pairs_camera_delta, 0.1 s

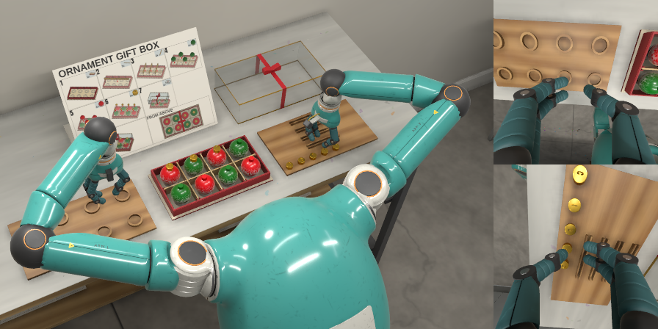R 212 -73 1954, -7 60 80, -68 -62 41, 23, tips 0 -21 146, 12 20 146, -12 19 147. L -352 73 1715, -9 62 78, 88 -32 35, 23, tips 0 21 145, 12 -19 146, -12 -19 147. Base. Camera 1543, 5 -62 -79

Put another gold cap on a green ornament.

R: position x=+34 y=+1 z=+12 rotation rx=-0.5 ry=+5.5 rz=+7.1 grip=-1 thumb thumb_x=+0 thumb_y=+0 thumb_z=+0 index index_x=+0 index_y=-1 index_z=+0 middle middle_x=+0 middle_y=+0 middle_z=+0 | L: position x=+0 y=+0 z=+0 thumb thumb_x=+0 thumb_y=+0 thumb_z=+0 index index_x=+0 index_y=+0 index_z=+0 middle middle_x=+0 middle_y=+0 middle_z=+0 | base forward=+0 left=+0 turn_left=+0.0
